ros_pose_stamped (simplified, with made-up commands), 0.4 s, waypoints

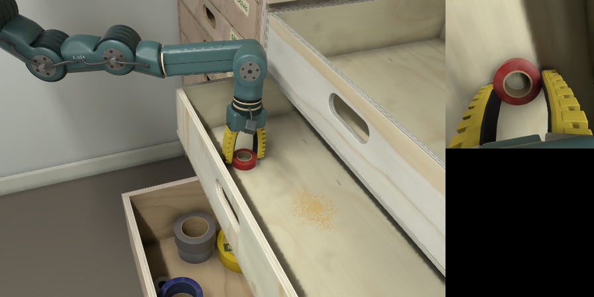R 305 488 391, 9 -6 -99, -3 -100 6, 57. Base. Camera 1034 163 1066, -73 27 -63, 34 94 1
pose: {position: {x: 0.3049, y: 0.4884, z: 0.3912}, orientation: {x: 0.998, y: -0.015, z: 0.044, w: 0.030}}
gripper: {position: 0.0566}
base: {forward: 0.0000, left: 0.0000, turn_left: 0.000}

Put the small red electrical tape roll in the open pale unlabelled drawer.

pose: {position: {x: 0.3048, y: 0.4882, z: 0.3902}, orientation: {x: 0.998, y: -0.015, z: 0.044, w: 0.031}}
gripper: {position: 0.0746}
base: {forward: -0.0002, left: 0.0000, turn_left: 0.000}
